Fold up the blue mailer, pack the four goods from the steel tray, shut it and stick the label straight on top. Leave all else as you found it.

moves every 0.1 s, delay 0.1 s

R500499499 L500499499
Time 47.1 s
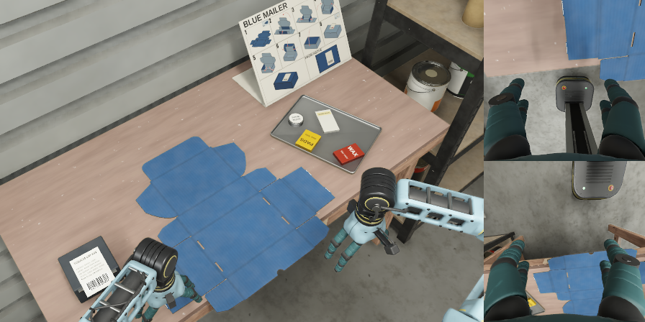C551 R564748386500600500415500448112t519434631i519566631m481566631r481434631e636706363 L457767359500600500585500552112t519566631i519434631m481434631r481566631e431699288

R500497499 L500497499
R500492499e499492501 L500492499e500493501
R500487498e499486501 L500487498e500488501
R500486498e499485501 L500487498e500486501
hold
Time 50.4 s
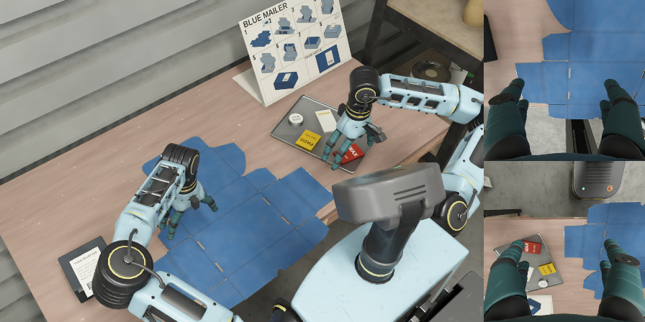C551 R567744456500600500422500438112t519434631i519566631m481566631r481434631e641702442 L465763416500600500578500562112t519566631i519434631m481434631r481566631e448695342

hold
hold
hold
hold
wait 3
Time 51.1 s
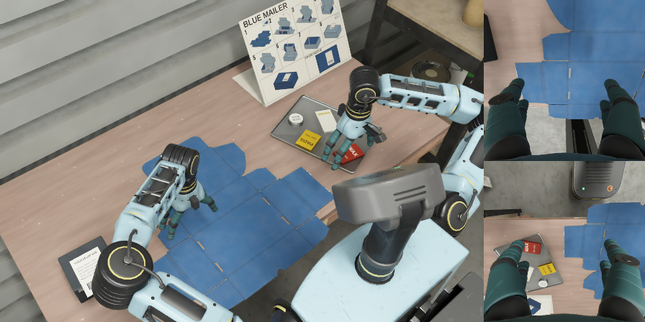C551 R567744456500600500422500438112t519434631i519566631m481566631r481434631e641702442 L465763415500600500578500562112t519566631i519434631m481434631r481566631e448695342

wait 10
Rt500512500i500488500m500488500r500512500 Lt500488500i500512500m500512500r500488500
hold
Rt500511500i500489500m500489500r500511500 Lt500489500i500511500m500511500r500489500
Rt500510499i500490499m500490499r500510499 Lt500489499i500510499m500510499r500490499
Rt500511498i500490499m500490499r500510499 Lt500489499i500511500m500511500r500489500
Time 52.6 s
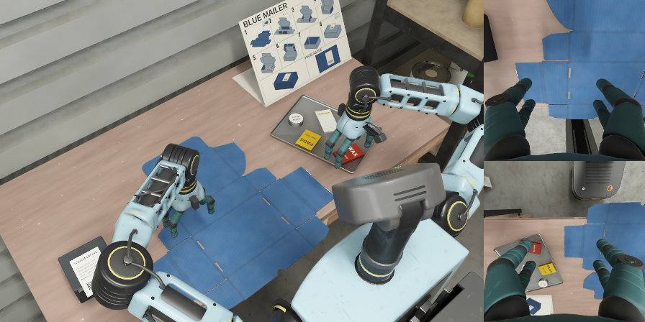C551 R567744456500600500422500438091t519447631i519554632m481554632r481446632e641702442 L465763415500600500578500562091t519554631i519446631m481446631r481554631e448695342

Rt500511494i500489496m500489496r500511496 Lt500489494i500511496m500511496r500489496
Rt500514485i500488488m500488488r500512488 Lt500486486i500512489m500512489r500488489
Rt500516483i500483482m500483482r500517482 Lt500484483i500515484m500515484r500485484
Rt500513486i500485484m500485484r500515484 Lt500487486i500515484m500515484r500485484
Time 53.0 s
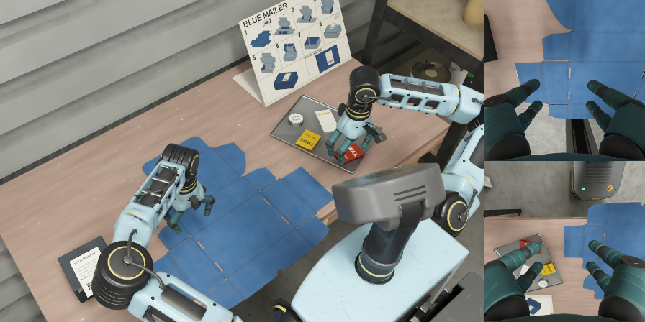C551 R567744456500600500422500438061t519463622i519540625m481540625r481460625e641702442 L465763415500600500578500562061t519537622i519460626m481460626r481540626e448695342

Rt500499500i500496498m500496498r500504498 Lt500499498i500507495m500507495r500493495
Rt500507497i500488496m500488496r500512496 Lt500494498i500512496m500512496r500488496
Rt500502499i500498499m500498499r500502499 Lt500499499i500501499m500501499r500499499
Rt500511493i500487492m500487492r500513492 Lt500491494i500511494m500511494r500489494
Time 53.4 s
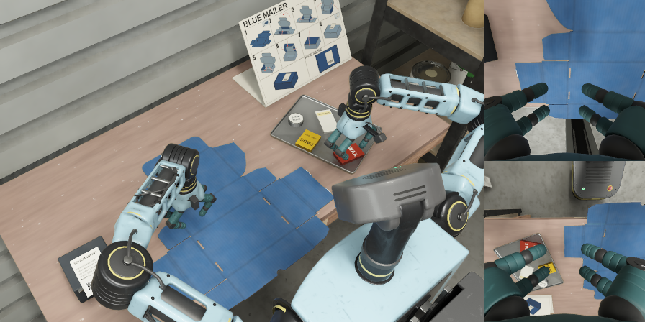C551 R567744456500600500422500438038t519472614i519527616m481527616r481473616e641702442 L465763415500600500578500562038t519528614i519473616m481473616r481527616e448695342

Rt500513492i500482488m500482488r500518488 Lt500501498i500499496m500499496r500501496
Rt500500499i500500498m500500498r500500498 Lt500496498i500506496m500506496r500494496
Rt500496500i500505499m500505499r500495499 Lt500503501i500496499m500496499r500504499
Rt500491503i500512503m500512503r500488503
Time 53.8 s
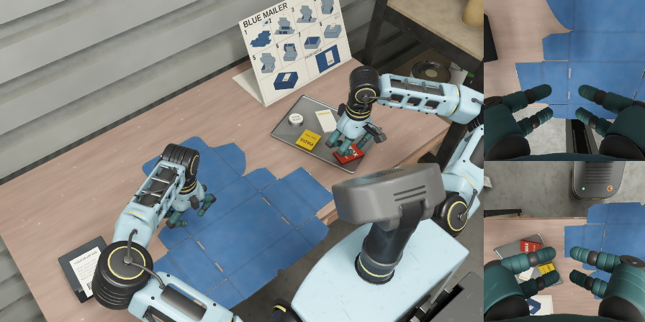C551 R567744456500600500422500438024t519478609i519519610m481519610r481481610e641702442 L465763415500600500578500562030t519524611i519477611m481477611r481523611e448695342

Rt500495502i500508502m500508502r500492502
hold
hold
Ri500501500m500501500r500499500
hold
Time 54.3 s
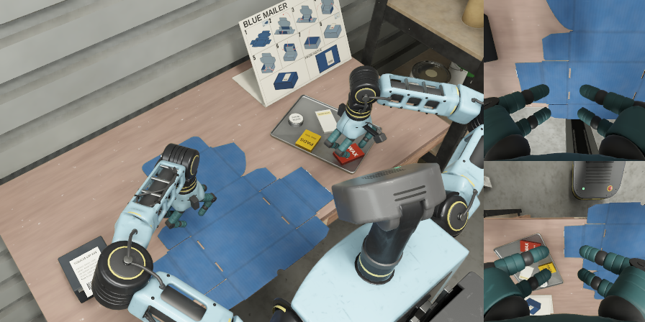C551 R567744456500600500422500438037t519474611i519527611m481527611r481473611e641702442 L465763415500600500578500562037t519526612i519474611m481474611r481526611e448695342

hold
hold
hold
R500499498 L500499498
R500499497
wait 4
L501500499500502500500
L502500500501505499500
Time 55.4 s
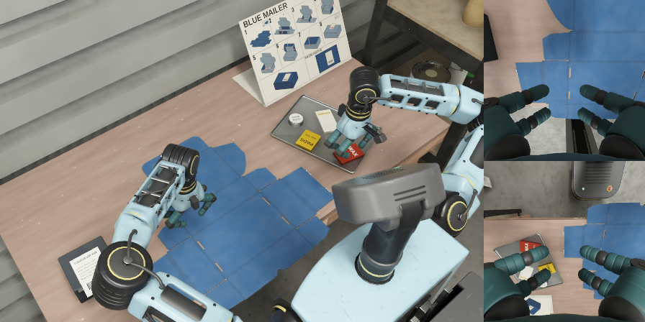C551 R567744455500600500422500438037t519474611i519527611m481527611r481473611e641702442 L465763415500600500578500562037t519526612i519474611m481474611r481526611e448695342

L503500501501511498500
L504500503502517497500
R500499499 L505500505503524497500e497513502
L506500507504531496500e496517502
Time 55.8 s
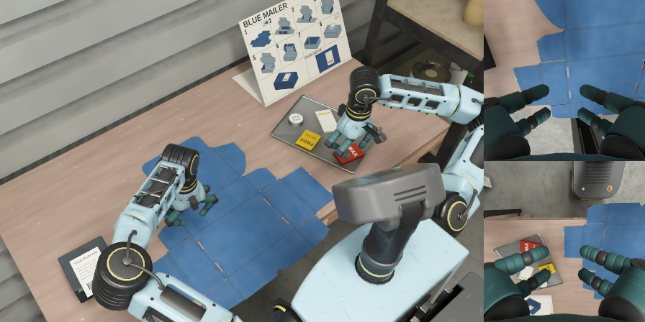C551 R567744455500600500422500438037t519474611i519527611m481527611r481473611e641702442 L466763416502600501586498551037t519526612i519474611m481474611r481526611e448696342

L506500508506537495500e495520501
L506500509507542495500e496521502
L505500509509546495500e495524499
L504500509511550495500e496525501
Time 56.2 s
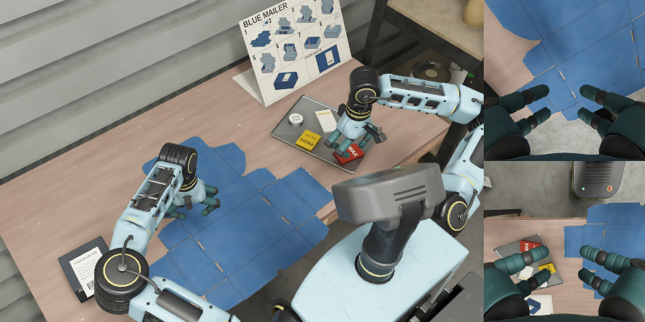C551 R567744455500600500422500438037t519474611i519527611m481527611r481473611e641702442 L468763420509599505599491509037t519526612i519474611m481474611r481526611e446702342

L501500509513553496500e496527499
L498501509515555497500e496530497
L495502508517556498500e496531496
Re499499501 L492502506519557499500e497531494
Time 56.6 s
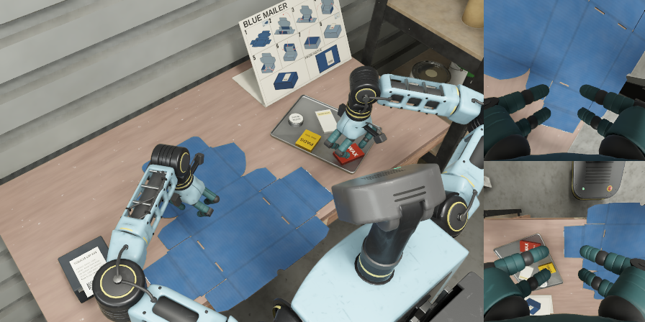C551 R567744455500600500422500438037t519474611i519527611m481527611r481473611e641702442 L469763424520597512580491441037t519526612i519474611m481474611r481526611e444714342

L489504504521557500500e498531494
L485504502522555501500e499531493
L482506500522553503500e500530491
L480507498523550504500e500527490
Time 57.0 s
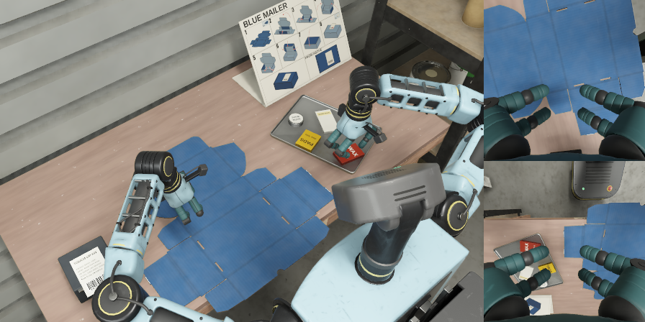C551 R567744455500600500422500438037t519474611i519527611m481527611r481473611e641702442 L465764425529594518535508407037t519526612i519474611m481474611r481526611e444721340

L478509496523547506500e501527490
L478510494522544506500e501524488
L477511492521541507500e502523489
L478511491519537507500e503521490
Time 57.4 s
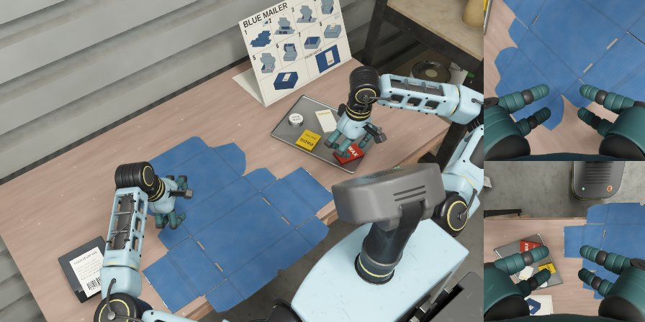C551 R567744455500600500422500438037t519474611i519527611m481527611r481473611e641702442 L458767424535590525481533408037t519526612i519474611m481474611r481526611e444731336

L479511490518533508500e503519490
L481511490516528507500e503517491
L483510490513523507500e502513492
L486508491511519506500e502511494
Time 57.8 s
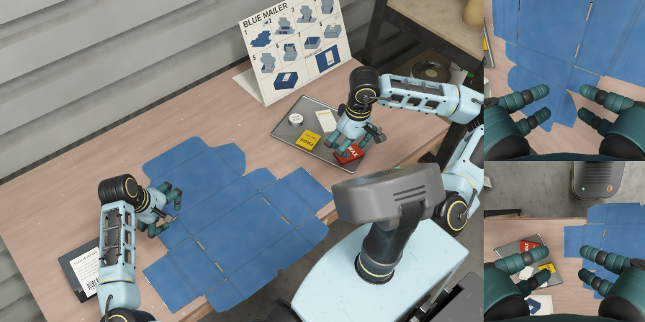C551 R567744455500600500422500438037t519474611i519527611m481527611r481473611e641702442 L451771421538587529446547430037t519526612i519474611m481474611r481526611e445737332

L490506493508514505500
L494504495506510503500
L497502497
hold
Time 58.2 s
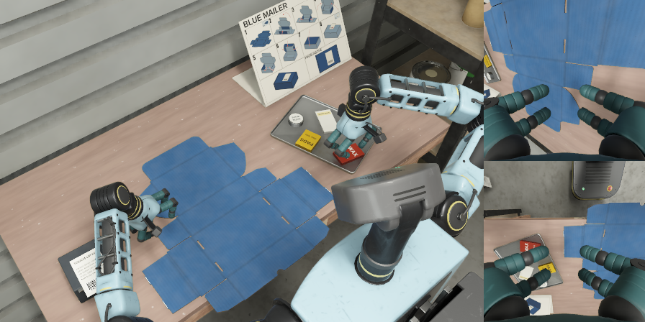C551 R567744455500600500422500438037t519474611i519527611m481527611r481473611e641702442 L447773419539587531433550445037t519526612i519474611m481474611r481526611e445740329

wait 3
R499500498499499501500
R494501496497496502500
R487503493494493505500
R479505490491489509500
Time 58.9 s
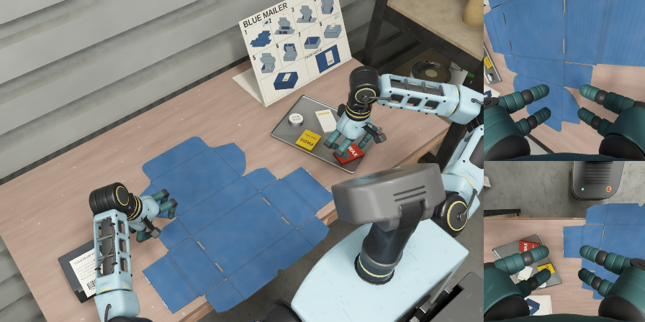C551 R567744455499600499423498437037t519474611i519527611m481527611r481473611e641702442 L447773419539587531432550446037t519526612i519474611m481474611r481526611e445740329

R471506486487485513500 L500500499
R462505483484482517500
R453504481482480522500e484504512
R444501480481479528500e481508514
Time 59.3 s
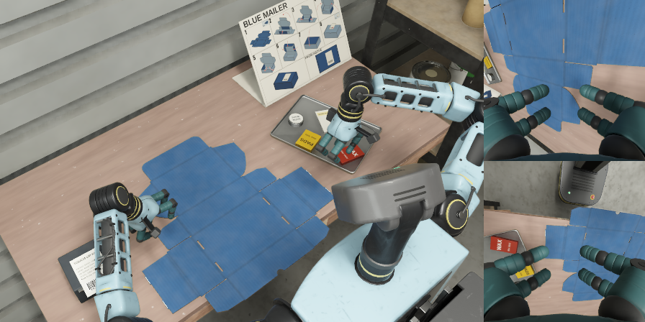C551 R557746451488598484435480427037t519474611i519527611m481527611r481473611e638701444 L447773419539587531432550446037t519526612i519474611m481474611r481526611e445740329

R437498480480480534500e479512515
R430494482481483540500e478516515
R425489488481489545500e477521515
R421486498483496549500e475527515
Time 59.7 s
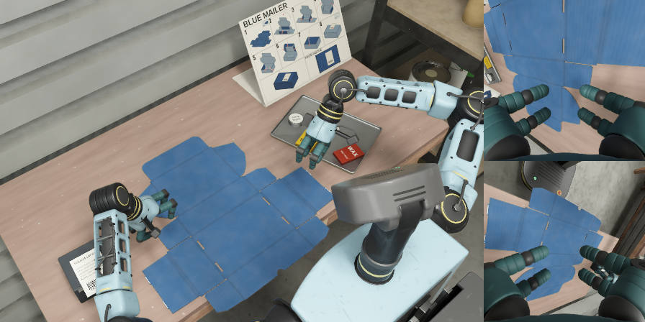C551 R536746444464583457466445423037t519474611i519527611m481527611r481473611e631704449 L447774419539587531432550446037t519526612i519474611m481474611r481526611e445740329

R420486513486504551500e474533514
R422491530489515550500e475541511 Le500499502
R427500549493526547500e477548507
R434513565497538542500e477553503
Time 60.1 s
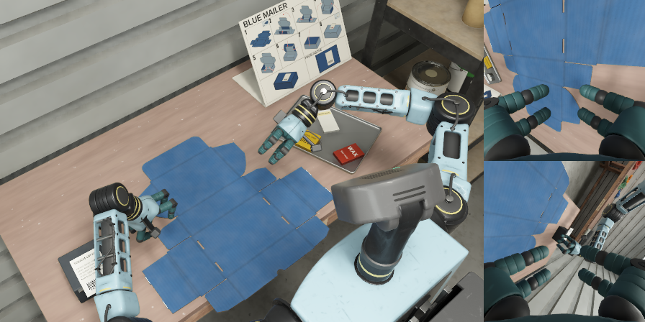C551 R508740445428543445505424435037t519474611i519527611m481527611r481473611e622714454 L447774419539587531432550446037t519526612i519474611m481474611r481526611e445740329

R444528571504546531500e478553499
R455541566511549516500e479547496
R468548554515548499500
R481550545515543483500e479528496
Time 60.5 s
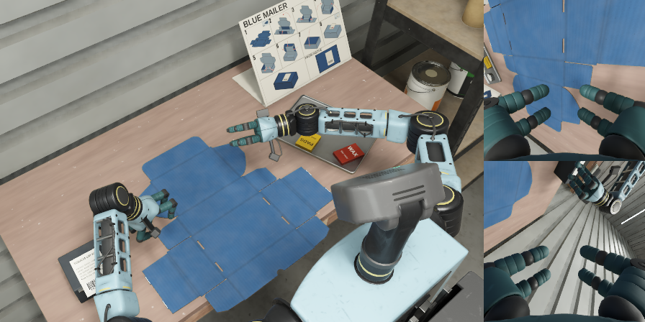C551 R486746468401508485505428431037t519474611i519527611m481527611r481473611e613730454 L447774419539587531432550446037t519526612i519474611m481474611r481526611e445740329

R496549540511537471500e480522496
R512548538504530462500e482516497
R527545534496523457500e484513497
R539540528487516457500e486510498
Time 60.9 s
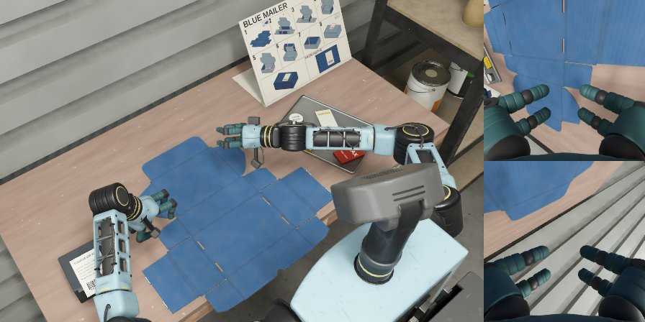C551 R483763485410531531457444430037t519473611i519527611m481527611r481473611e607738453 L447774419539587531432550446037t519526612i519474611m481474611r481526611e445740329

R546533517480509460500e487508498
R549524503474502465500e489507498
R547515489470495471500e491505498
R543506479469489478500e492504499
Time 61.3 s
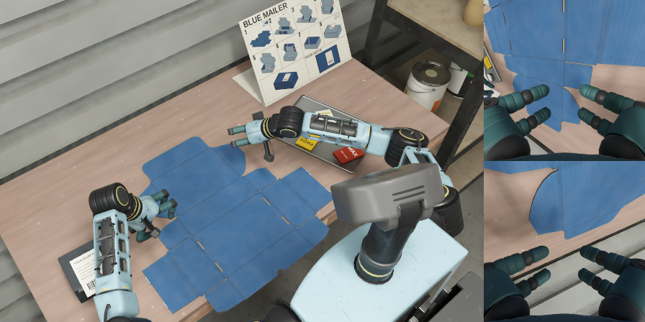C551 R499777492442577528424462448037t519473611i519527611m481527611r481473611e603741452 L447774419539587531432550446037t519526612i519474611m481474611r481526611e445740329

R537499472470485484500e492504499
R532492470472483489500e493503499
R527488471476483493500e493503499
R522487475480484496500e493502499
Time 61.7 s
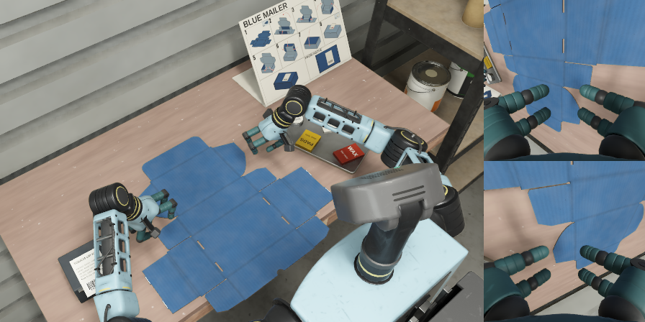C551 R511778484455589496424460449037t519473611i519527611m481527611r481473611e603742452 L447774419539587531432550446037t519526612i519474611m481474611r481526611e445740329

R517488480485487499500e494503499
R512491486489491500500e495501500
R507494492
hold
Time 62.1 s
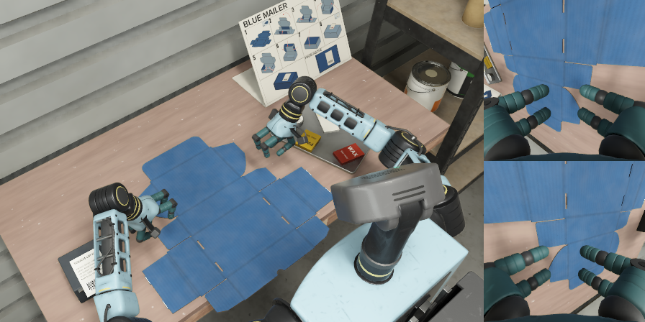C551 R517774477460587472431451446037t519473611i519527611m481527611r481473611e602743451 L447774419539587531432550446037t519526612i519474611m481474611r481526611e445740329

R501498498499499500500
hold
hold
R501500500
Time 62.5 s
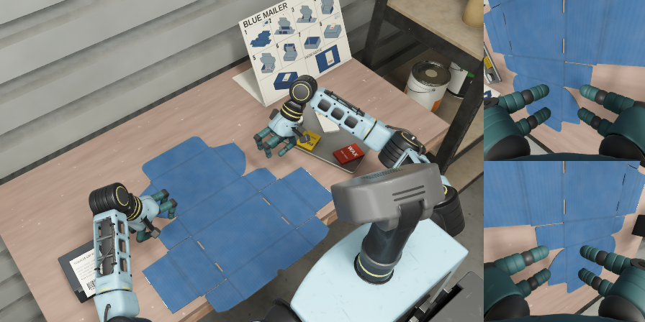C551 R518773476461586469432450446037t519473611i519527611m481527611r481473611e602743451 L447774419539587531432550446037t519526612i519474611m481474611r481526611e445740329

R501504500 L501504499
R501509500 L501509499
R501519499499500501500 L500519499501500499500
R501527500499500502500 L500527500502500498500
R501534500498500502500 L500534500502500497500
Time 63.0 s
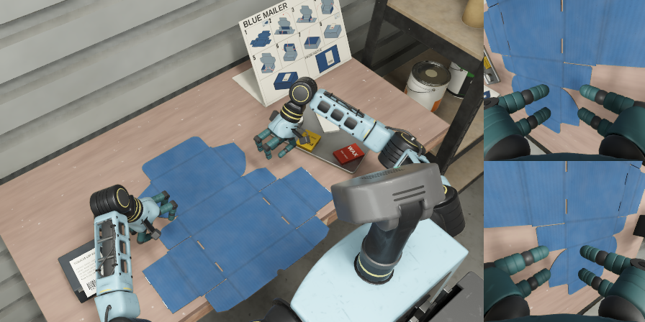C551 R518778476460586468433449446037t519473611i519527611m481527611r481473611e602745450 L447777419540586532433551446037t519526612i519474611m481474611r481526611e446742329

R501536500498500502500 L501536500502500498500
R501537500498500502500 L500537500502500498500
R501537500499500503500 L501537499502500498500
R501531500 L501531500
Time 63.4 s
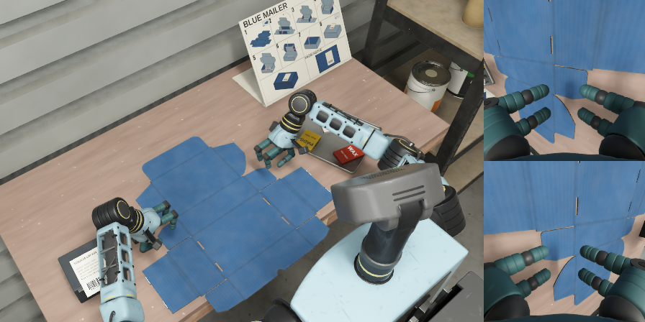C551 R518788476459584466434446447037t519473611i519527611m481527611r481473611e602748449 L447788420542584533434554447037t519526612i519474611m481474611r481526611e447746328

R500525499 L502525500501499499500
R498515497 L503515501
R497508496500500500500 L505508502
R495504495 L506503503t500501500
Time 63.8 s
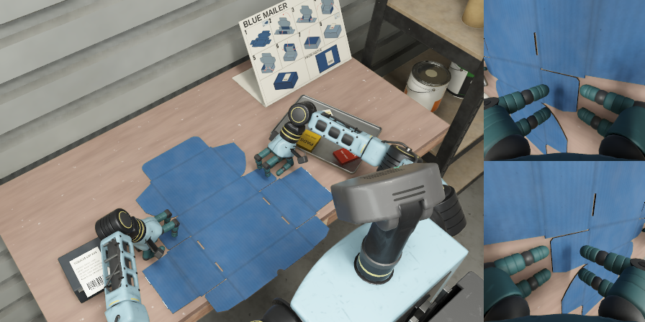C551 R517797476457583465435445448037t519474611i519527611m481527611r481474611e601752447 L447798420543583535435556448036t519526611i519474611m481474611r481526611e449749329

R495503495t500498501 L506503504r500501501
R495503495 L505503504t500502501r500502501
R496503496r500498502 L504502503t500503501
Rt500497502 Lr500503502
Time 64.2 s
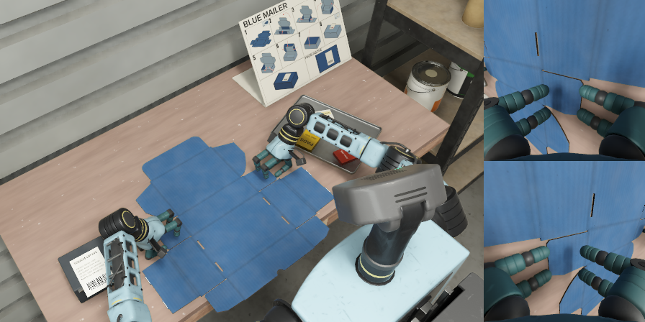C551 R516798475457584466435445447036t519474610i519527611m481527611r481474610e600752447 L449798421543583535435555447036t519526610i519474611m481474611r481525610e450750330

Rr500498502 Lt500503502
R498503498499500501500t500497502r500497502
Lr500503502
Rt500497502r500497503
Lt500503502r500503502
R498503498t500497503
R498502498t500496503r500497503 L503502502
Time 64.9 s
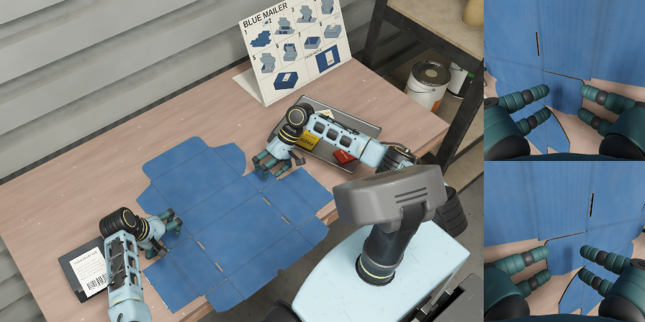C551 R516798475457584466435445448037t519474611i519527611m481527611r481474611e600752447 L449798421543584534435555447037t519527611i519474611m481474611r481526611e450750330

R497501497 L503501502r500503502
R497499497 L504499502
R494498499 L500497504
R488497501t500498501 L494496507
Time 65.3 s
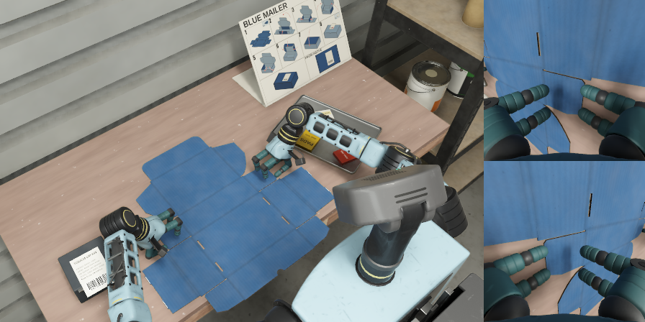C551 R516797475457584466435445448039t519472612i519527611m481527611r481472612e600752447 L449797421543584534435555447038t519528612i519474611m481474611r481528612e450749330

R481496504t500502499i500497499m500497499r500503499 L486495510
R474496507t500505498i500495498m500495498r500507497 L480495512t500498499i500503499m500503499r500497499
R473494507i500495498m500495498 L479493512t500495498i500505498m500505498r500494497
R477490504 L486491510
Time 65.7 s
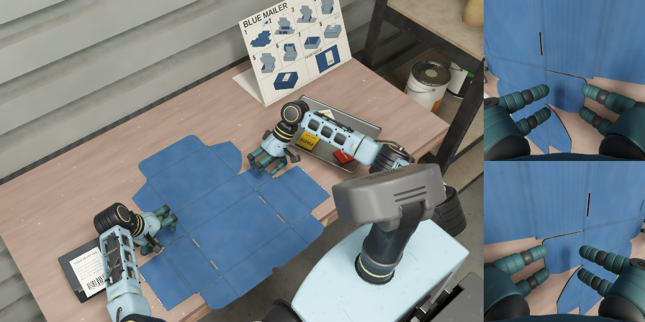C551 R511796477457584465435445448037t519472613i519525611m481525611r481472613e594750447 L445796424543583534435555447039t519529613i519474611m481474611r481529613e450748334

R483487500 L494487508
R488484496 L502484507
R489483494 L506483507
R489482492t500503499r500505499 L509482508r500496499
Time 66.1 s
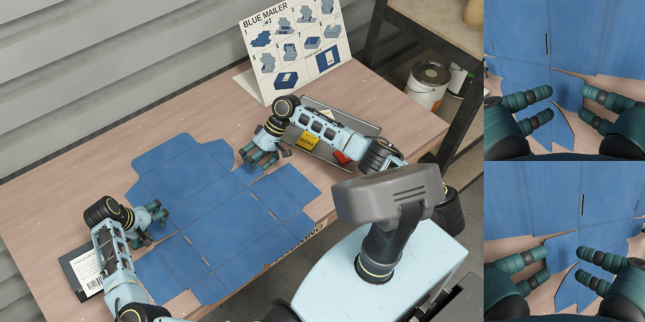C551 R506793479457584466435445448033t519473612i519522609m481522609r481473612e588747448 L440793426543584534435555447033t519527612i519478609m481478609r481527611e450745338

R487483490t500502500i500501501m500501501r500503500 L511483509
R486485489t500501500i500502501m500502501r500502500 L512485510t500499500i500499500m500499500r500498500
R485487488t500501500i500503501m500503501r500502500 L513487511t500499500i500498501m500498501r500498500
R484489488r500501500 L514488512i500497501m500497501r500499500
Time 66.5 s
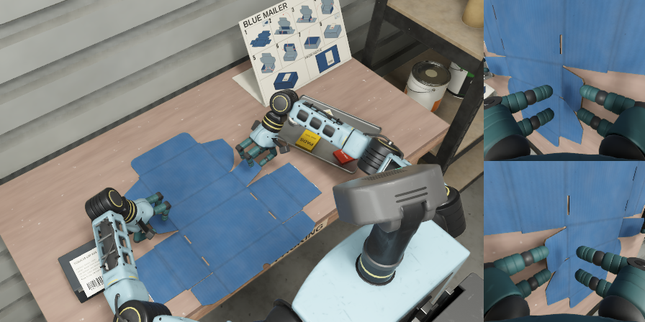C551 R504786477457584466434445448033t519474611i519522610m481522610r481474611e587746449 L442786428543584534435555447031t519526610i519478609m481478609r481525610e450743339

R483491487i500502501m500502501 L515490513
R482493487t500499501 L516492513i500498501m500498501r500501501
R482494486i500501501m500501501 L517494514t500501501i500498501m500498501
R481496485i500501500m500501500r500498502 L518495515
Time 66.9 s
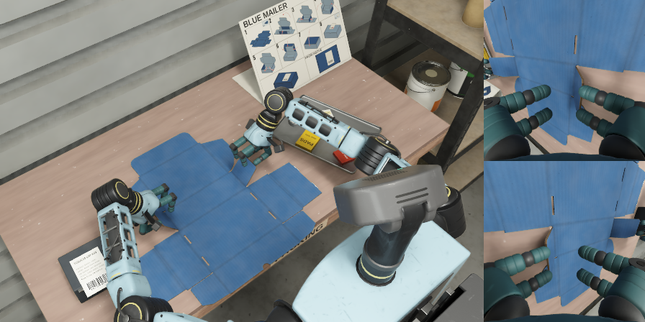C551 R499782473457584466435445448033t519476609i519525611m481525611r481476609e584745448 L447782431543584534435555447032t519524609i519476610m481476610r481524609e450742341

R480498484 L520497516t500502502
R479501484 L520500517r500503502
R478503483 L521503518
R478506483 L522506518
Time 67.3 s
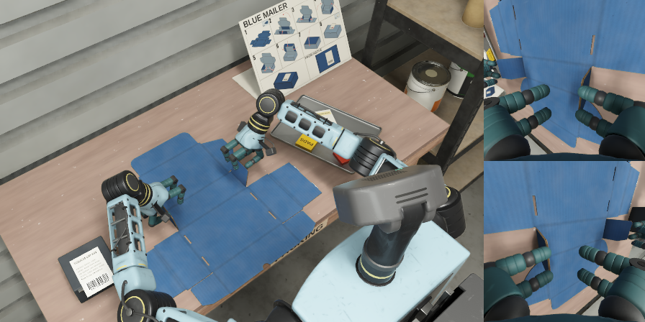C551 R493779468457584466435445448032t519477609i519526611m481526611r481477609e581745448 L453780436543583535435555447033t519523609i519474611m481474611r481523609e452742345

R478511483 L522511517
R480517485e488502494 L520517515
R484523487 L516524512
R488526490i500501501m500501501r500497502 L512527509t500501500i500503498m500503498r500501500
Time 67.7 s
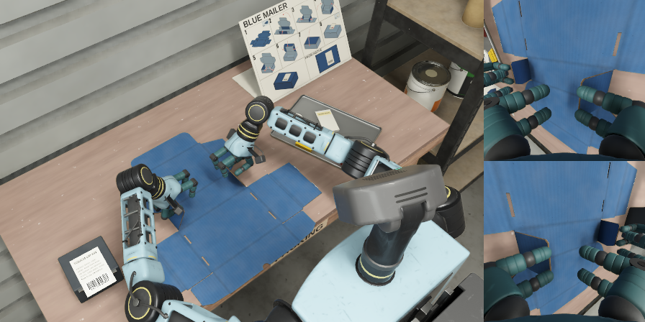C551 R486782463457583465435445448034t519476610i519526611m481526611r481476609e576745445 L460782442543584534435555447033t519523610i519474611m481474611r481523609e455743349

R494526492t500499501r500497502 L508526504t500502501i500499500m500499500r500502501e507506505
R498526495 L506525501501500500500e506505504
R500522497i500501500m500501500r500497501 L503522500t500503501
R500517498 L501517500
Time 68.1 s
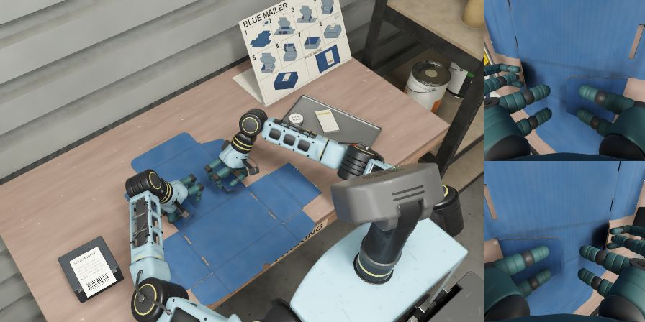C551 R482792460457583465435444448037t519473611i519527612m481527612r481474611e574748443 L463792445543583535435556448036t519526611i519474611m481474611r481526611e458746351

R501510499 L500510499t500502501
L501504499
L501502499
Rt500498501
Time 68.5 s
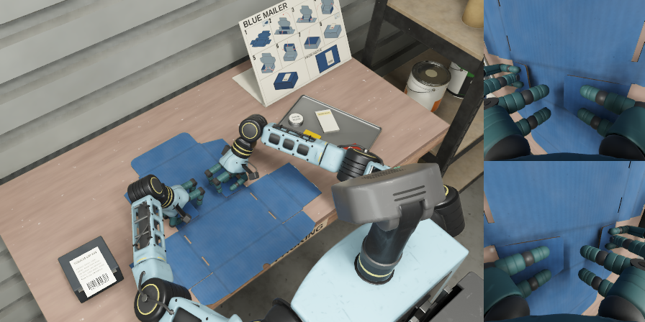C551 R482795460457583465435444448036t519475611i519527611m481527611r481474610e574748442 L463795445543583535435556448036t519526611i519474611m481474611r481526611e458747351

R500502499r500496502
Rt500497501 Lr500502501
Lt500503502
R501501499t500497502r500496503
R502498500r500495503 L500498499t500504502r500503501
R503493502t500496502 L498493497
R507485505 L494484494
